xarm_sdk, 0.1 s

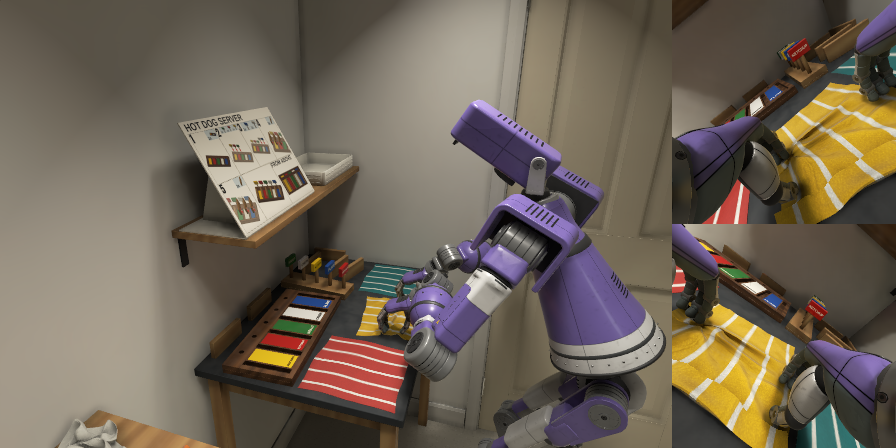R 461 -58 17, 10 3 -99, 96 28 11, 35, tips 16 24 124, 21 74 125, 4 73 125, -12 74 122. L 418 115 17, 10 3 -99, -96 -26 -10, 35, tips 15 -24 124, 21 -74 126, 4 -73 126, -13 -74 122. Base. Camera -155 1137 792, 58 -74 -34, -79 -61 -2
right.set_servo_cartesian([461.1, -58.2, 17.3, 174.0, 0.1, 106.1])
right.set_gripper_position(308)
right.move_thumb(16.1, 23.7, 123.9)
right.move_index(21.1, 73.8, 125.5)
right.move_middle(3.7, 73.3, 124.9)
right.move_ring(-12.3, 74.3, 121.7)
left.set_servo_cartesian([417.8, 114.9, 17.3, -174.1, 0.1, -74.9])
left.set_gripper_position(311)
left.move_thumb(15.4, -23.6, 123.9)
left.move_index(20.9, -74.1, 126.0)
left.move_middle(4.1, -73.4, 125.6)
left.move_ring(-13.0, -73.7, 121.8)
base.move(0.0, 0.0, 0.0)

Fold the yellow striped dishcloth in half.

right.set_servo_cartesian([458.7, -58.6, 15.3, 174.1, 0.1, 106.1])
right.set_gripper_position(366)
right.move_thumb(16.1, 16.7, 124.9)
right.move_index(21.1, 73.7, 125.5)
right.move_middle(3.7, 73.7, 124.9)
right.move_ring(-12.0, 74.6, 121.7)
left.set_servo_cartesian([410.1, 112.5, 15.3, -174.1, 0.1, -74.9])
left.set_gripper_position(375)
left.move_thumb(15.4, -15.7, 124.9)
left.move_index(20.9, -73.1, 125.0)
